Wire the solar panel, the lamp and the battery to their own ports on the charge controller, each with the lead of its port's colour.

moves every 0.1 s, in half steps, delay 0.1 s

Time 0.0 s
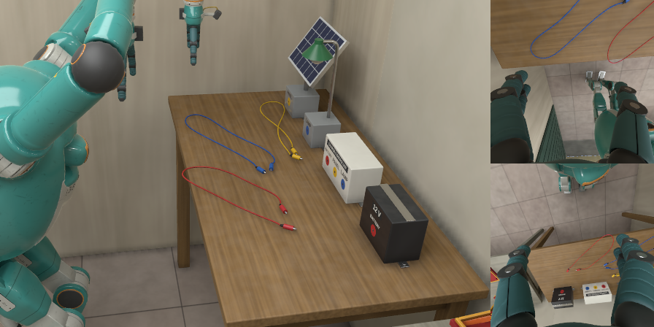C529 R434634580500600500493500600126t500425646i512574647m488574647e436598509 L466655692499600500507500400126t500575645i512426647m488426647e399619714

hold
B503502501
B511506503
B522512507
B533518511
B542523514
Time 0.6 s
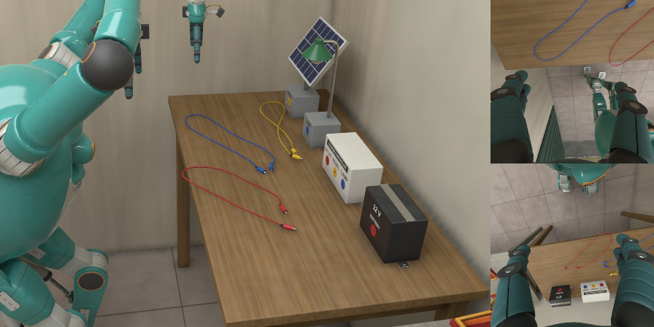C529 R439634584501600500492500600126t500425646i512574647m488574647e441597512 L470654697500600500508500400126t500575645i512426647m488426647e402619718

B548526515
B553529517
B556531518
B557532518
B555531518
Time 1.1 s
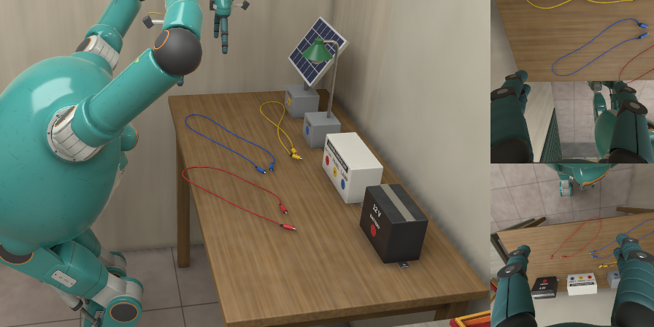C529 R466634607500600500486500599126t500425646i512574647m488574647e470598534 L489655721499600500514500401126t500575645i512426647m488426647e419619736

B551529517
B545525515
B538520512
B528515509
B518510506
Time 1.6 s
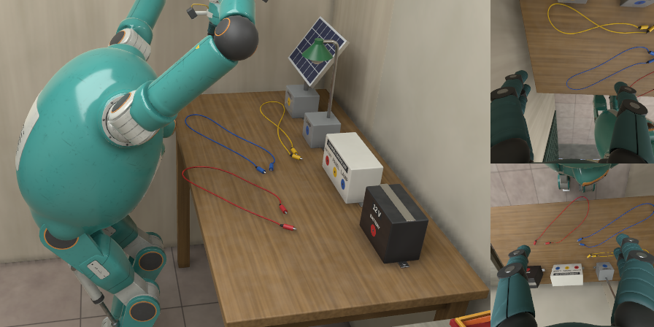C529 R488634629500600499480501598126t500425646i512574647m488574647e498598557 L506655744499600499520499402126t500575645i512426647m488426647e435619756

hold
hold
hold
hold
hold
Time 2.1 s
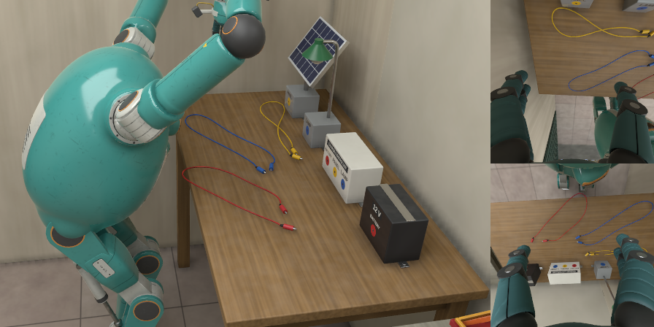C529 R490634631500600500479500598126t500425646i512574647m488574647e502598561 L506654746499600500520500402126t500575645i512426647m488426647e438619760

hold
hold
hold
hold
hold
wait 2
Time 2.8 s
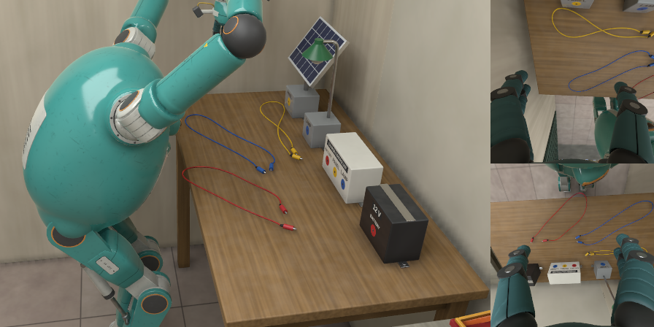C529 R491634631500600500479500598126t500425646i512574647m488574647e502598561 L507655747499600499520500402126t500575645i512426647m488426647e438619760

hold
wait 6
L503508488500490500500t500492500i500509500m500509500
L507518471497478501500t500488500i500512500m500512500
L515534448494458498500t500489500i500511500m500511500
L520548428492440497500t500491499i500511499m500511499
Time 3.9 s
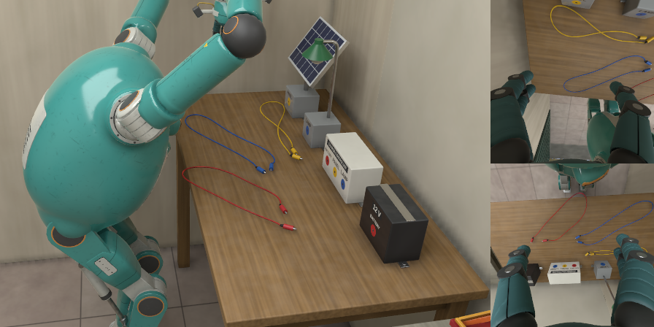C529 R490634631500600500479500598126t500425646i512574647m488574647e502598562 L508657742499600498532498405113t500566646i512436647m488436647e438619760

L524558411492428497500t500493500i500511500m500511500
L525564402491422496500t500494500i500511500m500511500
L527566399492418495500t500494500i500512500m500512500
L529566400493418493500t500493500i500512497m500512497
L533564400494418491500t500492500i500512492m500512492
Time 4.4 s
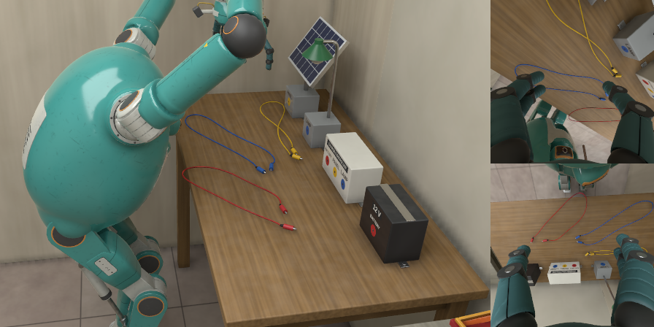C529 R490634631500600500479500598126t500425646i512574647m488574647e502598562 L515674718506600494585492447086t500555646i512452647m488452647e445618758

L536566400494418491500t500492500i500513486m500513486
L542566401494418491500t500491497i500511487m500511487
L547566402495418490500t500491494i500510492m500510492e585478431
L553564403497418491500t500491490i500510496m500510496e593478410
L561564406499418490500t500489487i500509499m500509499e599486395
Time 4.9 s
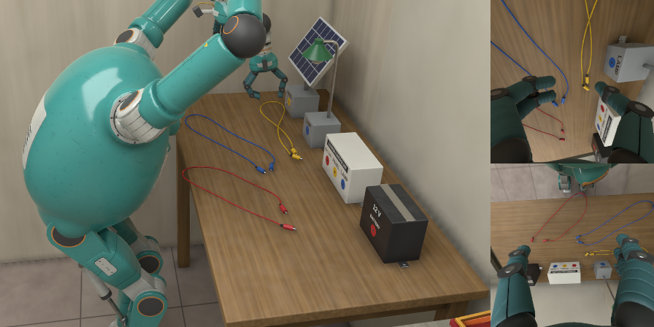C529 R490634631500600500479500598126t500425646i512574647m488574647e502597562 L526692691517599500597484519054t500542642i512471631m488471631e464614745

L566564409501420491500t500489489i500506499m500506499e597500382
L566564412501424491500t500491494i500504500m500504500e591516373
L562566421502442494500t500493498e578534386
L555562433500460496500t500495500i500501500m500501500e563544402
L541548455499480497500t500495500
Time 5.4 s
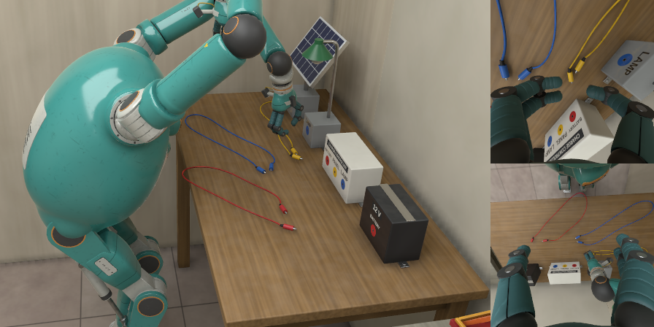C529 R491634631500600500479500598126t500425646i512574647m488574647e502598562 L544709669519597514565477572031t500527630i512479631m488479631e489616714

L525534476t500495499i500501499m500501499
L511514490t500494498i500503499m500503499
Lt500499500i500501500m500501500
Lt500500501i500499501m500499501
Lt500501501
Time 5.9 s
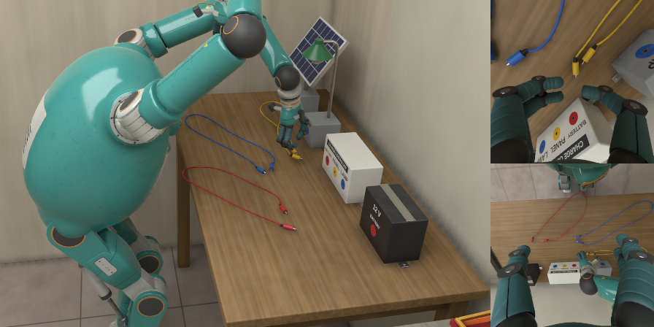C529 R490634631500600500479500598126t500425646i512574647m488574647e502598562 L548715664519597515561477576024t500521629i512481630m488481630e495622705

L502500501
L502504504
L501512506
L501522510500502500500
L501532513499506502500
L504538517499506502500
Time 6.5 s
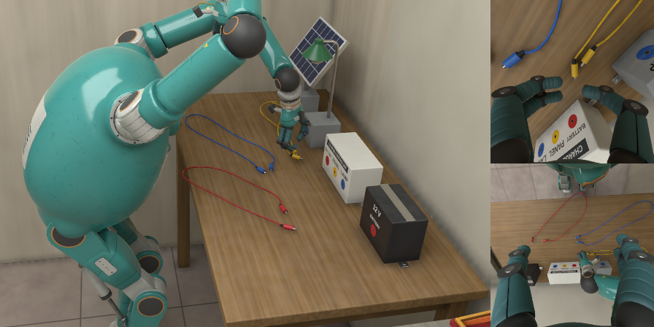C529 R490634631500600500479500598126t500425646i512574647m488574647e502598562 L548717665519597515562477575026t500522630i512479631m488479631e495623706

L503538518499506502500
L499538516
L496534514500504500500
L495528508
L495516504
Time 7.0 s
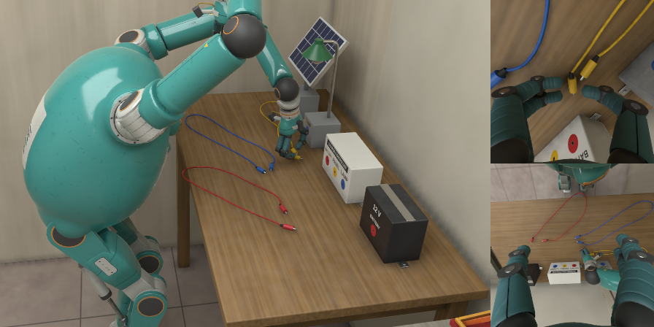C529 R491634631500600500479500598126t500425646i512574647m488574647e502598562 L548727669518597513565478572026t500522630i512479631m488479631e497629709

L497508501
hold
hold
hold
L500502500
L503504499
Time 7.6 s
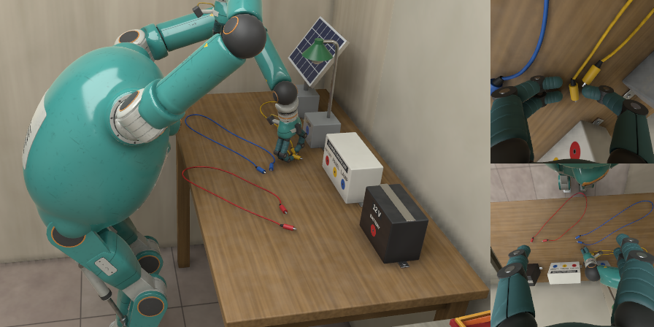C529 R490634631500600500479500598126t500425646i512574647m488574647e502598562 L548730670519597513566478572026t500522630i512479631m488479631e497630709

L504506500
L504506500
L503504499
L503504499
L503506499
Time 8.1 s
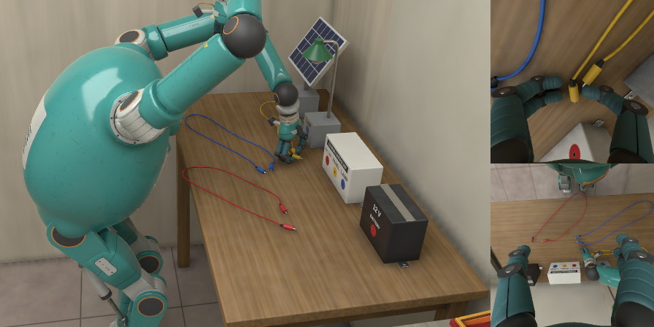C529 R490634631500600500479500598126t500425646i512574647m488574647e502598562 L549731670519597513566478572026t500522630i512479631m488479631e498631708

L500500500
hold
hold
hold
hold
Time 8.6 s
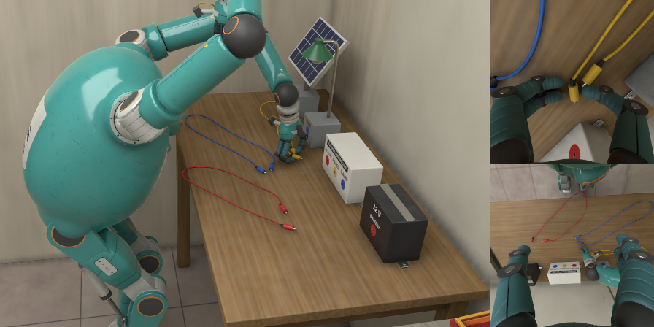C529 R490634631500600500479500598126t500425646i512574647m488574647e502598562 L549731670519597513566478572025t500522629i512479631m488479631e498631708

hold
L500502500t500497500i500502500m500503500
Lt500494500i500505500m500505500
L500504500m500505500
Li500505500m500505500
Lt500498500i500505500m500505500
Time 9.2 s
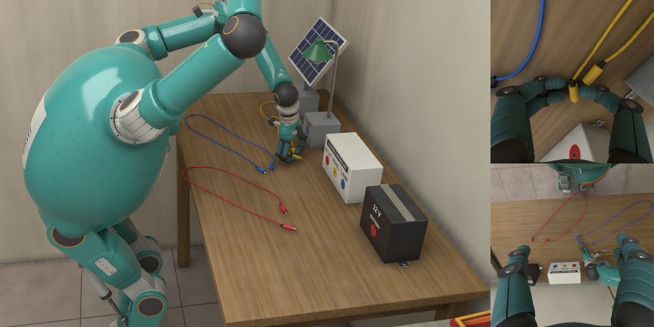C529 R490634631500600500479500598126t500425646i512574647m488574647e502598562 L549731670519597513566478572016t500517629i512484630m488483631e498632708

Lt500498500i500505500m500505499
Lt500498500i500505500m500505499
Lt500497501i500505500m500505500
Lt500502501i500505500m500505500
Lt500501500i500501500m500501500
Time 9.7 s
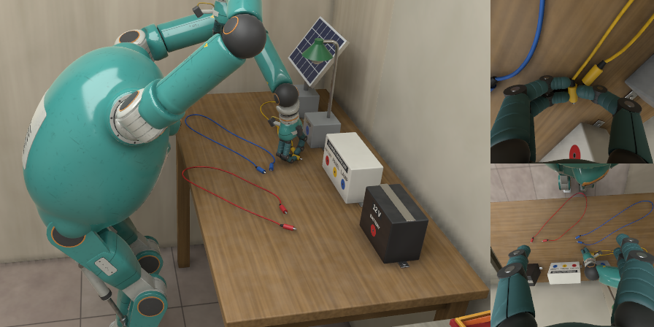C529 R490634631500600500479500598126t500425646i512574647m488574647e502598562 L549731670519597513566478572007t500514629i512490631m488490631e498632708

L499502502t500493495i500505496m500505496
Lt500485490i500510493m500510493
Lt500481487i500513491m500514490
Lm500515490
Lt500482489i500513493m500516491
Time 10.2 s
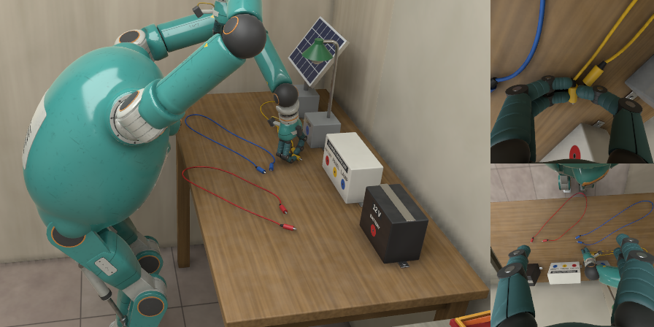C529 R490634631500600500479500598126t500425646i512574647m488574647e502598562 L549731670519597513566478572006t500514629i512492630m488490630e498632708

Lt500486492i500510495m500513493
Lt500486491
Lt500484489i500511493m500515491
L500498500t500482487i500514491m500517489
L500486500t500485490i500511494m500514492
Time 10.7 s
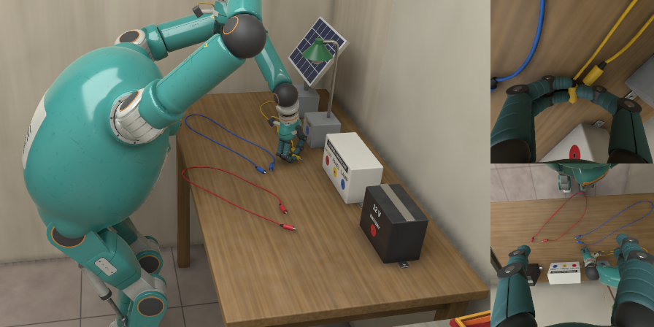C529 R490634631500600500479500598126t500425646i512574647m488574647e502598562 L549731670519597513566478572006t500513629i512492630m488490631e498631708

L499468502t500486491i500510494m500513492
L493442515497494501500
L483430537496488502500
L467444569495478504500
L454472594494468506500
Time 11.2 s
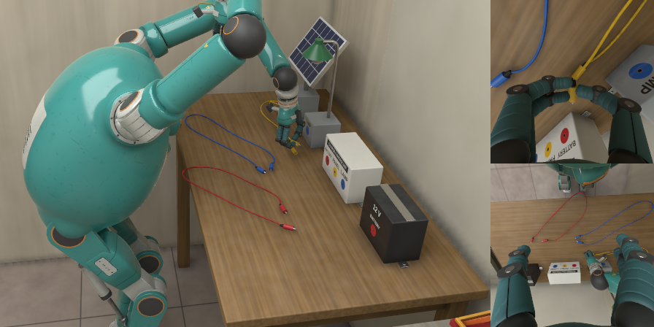C529 R490634631500600500479500598126t500425646i512574647m488574647e502598562 L546719675517598512561480576006t500513630i512492631m488490631e494625714

L451490606492464505500e447480582
L454494608491462503500e442484579
L459494609491462503500
L462494611493462503500e434514588
L467496614493464503500e430524586
